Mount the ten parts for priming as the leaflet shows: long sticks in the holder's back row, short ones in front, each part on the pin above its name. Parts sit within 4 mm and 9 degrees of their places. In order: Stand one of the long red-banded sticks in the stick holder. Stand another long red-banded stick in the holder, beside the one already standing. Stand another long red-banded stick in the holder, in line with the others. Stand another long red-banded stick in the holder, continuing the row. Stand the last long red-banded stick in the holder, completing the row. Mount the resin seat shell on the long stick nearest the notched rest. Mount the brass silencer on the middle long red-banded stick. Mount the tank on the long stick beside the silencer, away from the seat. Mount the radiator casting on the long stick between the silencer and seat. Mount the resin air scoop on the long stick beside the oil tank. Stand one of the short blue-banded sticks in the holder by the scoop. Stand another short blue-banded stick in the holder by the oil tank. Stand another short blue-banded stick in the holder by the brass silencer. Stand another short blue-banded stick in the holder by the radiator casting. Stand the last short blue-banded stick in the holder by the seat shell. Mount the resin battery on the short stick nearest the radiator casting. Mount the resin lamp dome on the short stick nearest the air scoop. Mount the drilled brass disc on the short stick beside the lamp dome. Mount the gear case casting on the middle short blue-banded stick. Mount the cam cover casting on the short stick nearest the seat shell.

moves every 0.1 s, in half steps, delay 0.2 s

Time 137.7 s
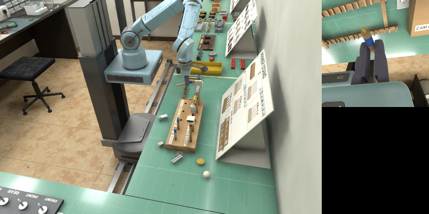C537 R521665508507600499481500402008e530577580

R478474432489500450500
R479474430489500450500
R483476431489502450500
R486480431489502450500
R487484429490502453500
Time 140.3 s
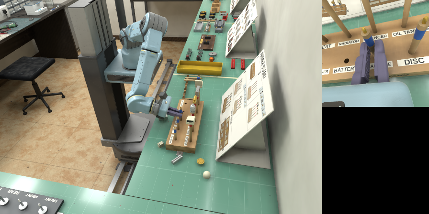C537 R511668453594525478477500403008e486591511

hold
R500500500
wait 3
R500500500500500500510
R500502500500500500505
hold
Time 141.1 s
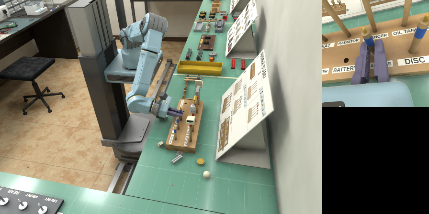C537 R511668454594525478477500403008e486592510

hold
hold
R501498498
R498498499
R494498498
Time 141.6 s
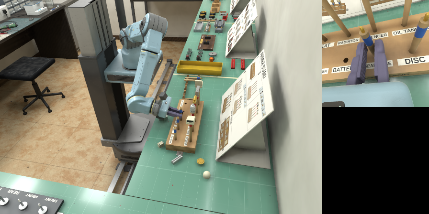C537 R511668454594525478477500403014e486592510

R487496501
R478494506
R473488520502500504500
R475478544504500515500
R487470569506498526500
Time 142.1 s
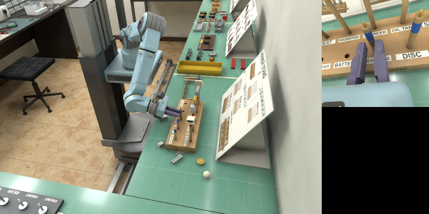C537 R508667454594526478477500403014e484591510

R500468589507498535500
R511472594509498539500
R517480592511498543500
R522488583511498543500e567450605
R527490579511498543500
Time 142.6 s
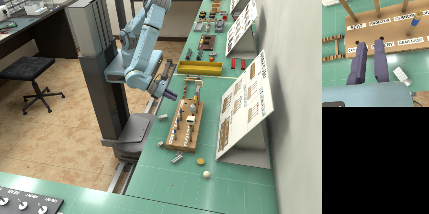C537 R507660475583552481479499402014e491572526

R527494574509500541500
R527498572508500543500
R531502572510498544500
R533502571510498544500
R534506572510498544500
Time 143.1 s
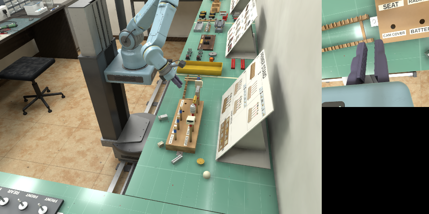C537 R513658496556582488480500402014e506562555

R537510571510498544500
R538512567508498543500e559538600
R541514567507500542500e558548597
R544518569507500542500e554554589
R545524570508498543500e552562582
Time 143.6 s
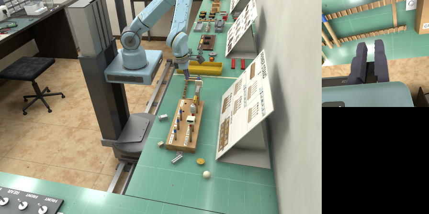C537 R522660514522597496481500402014e521565583

R549532573508498540500e545568575
R549542573507498538500e540572564
R536544559506500529500
R517540535504500518500
R501528516503500510500
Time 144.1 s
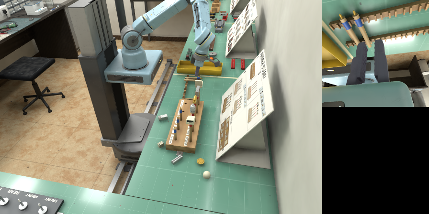C537 R536669535481598503483499402014e534582605

R498512503
hold
R500500500
hold
R497506500
R486516502
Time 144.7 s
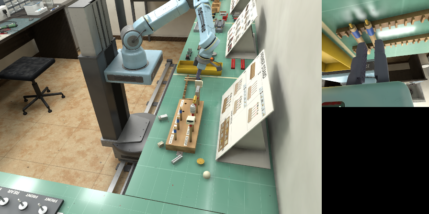C537 R536674538474597504482500402014e537589608

R480526503
R483528503
R489526502
R494518501
R497510500
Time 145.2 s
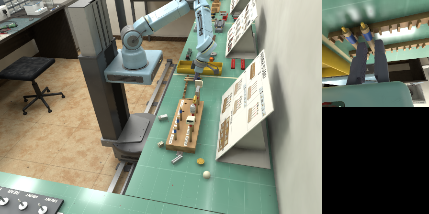C537 R533679539474597504482500402014e538591608

hold
hold
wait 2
R500500503500500500486
R502500504
hold
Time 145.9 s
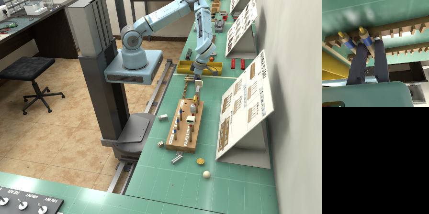C537 R532681539474597504482500402014e539593608

hold
hold
hold
hold
R500486500
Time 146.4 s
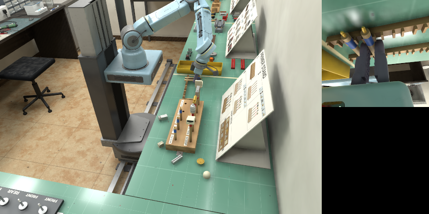C537 R533681540474597504482500402008e539593608

R500472497500498497500
R496456482498494489500
R490446463496488478500
R485446442496482465500
R481448427496480455500
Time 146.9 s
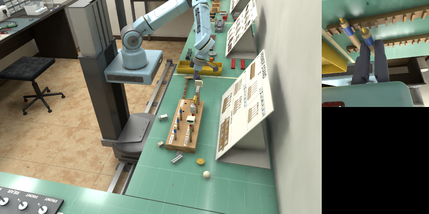C537 R532674537480598503486500401008e536587608

R482458423498484452500
R484464427499488450500e437432397
R486470431499492450500
R485474435498496452500
R484474434498500452500
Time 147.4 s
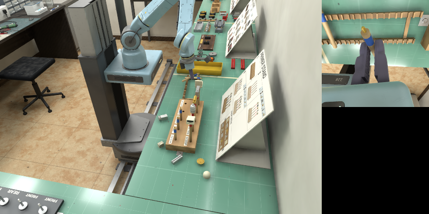C537 R528663519519598500500500400008e521565585

R485476435501504451500
R485480435501508451500
R483480428498514449500
R481484427497518450500
R479488423494522451500
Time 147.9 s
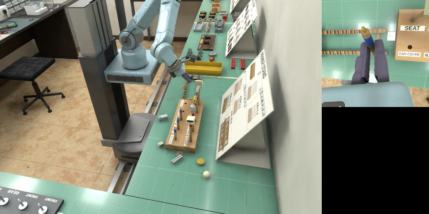C537 R523655499564577498497500400008e505559559

R477492419493526453500
R475496415491530454500e476544421
R476508418491530459500
R479520427489526467500
R485524452492518477500
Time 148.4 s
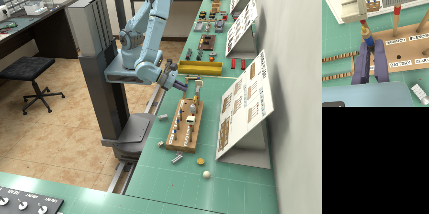C537 R518653479587544478475500403008e495566536

R494524478495510486500
R499516494498506496500
hold
hold
hold
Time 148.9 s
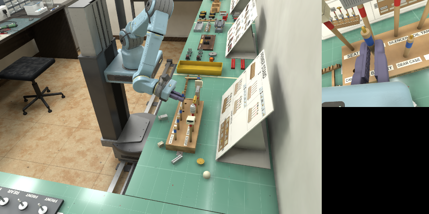C537 R514658468589526462460499408008e493576525

R502514501
R502526501
R500532500
R499532502
R500530500
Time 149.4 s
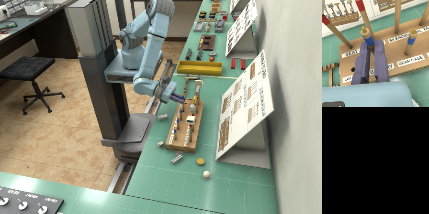C537 R515661468589526462460500408008e494578523

R500528500
R500520500
R500514500
hold
hold
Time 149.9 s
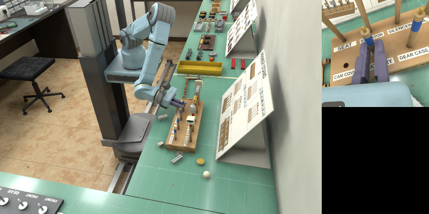C537 R515668468589526462461500408008e494584520

R500500500
hold
R500500500500500500500
hold
R500500500500500500510
R500502500500500500505
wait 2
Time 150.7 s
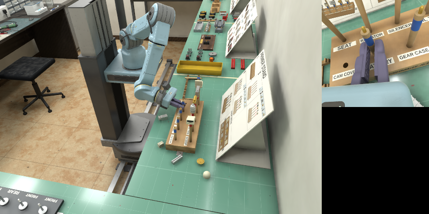C537 R515668468589526462461500408009e494584519

hold
hold
R498498499
R494498501
R488496503
R481494509
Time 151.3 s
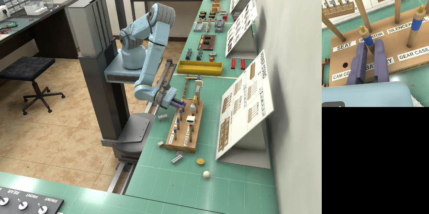C537 R514668468589526462461500408014e494585519

R480488520502496504500
R488478543505486514500
R504472562510478524500
R519470573511474533500
R528474577510472537500
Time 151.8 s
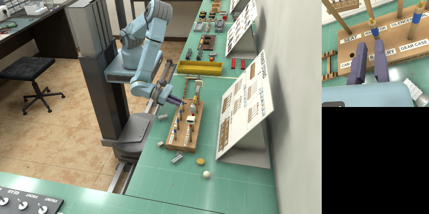C537 R510666471589529464463500407014e491579521

R532480575508474540500
R531486570507476542500
R531490567507478542500
R530494564505482544500e542472595
R530496564503486544500e545480602
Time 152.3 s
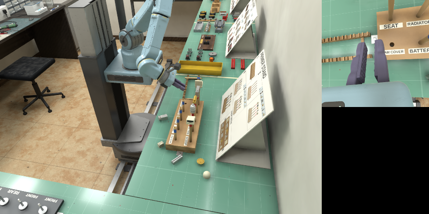C537 R517659493578562491489499401014e499563543

R531498562500488544500
R528502560500492544500
R529504558501496543500
R529508558501500543500
R530510561500504544500
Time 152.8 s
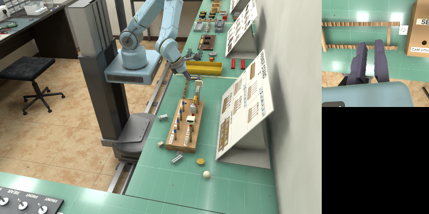C537 R524658509551586500501500400014e510558570

R530514564499506546500
R529518566500510544500
R531526570501514543500e558572594
R530534571504516542500
R527544569505518538500
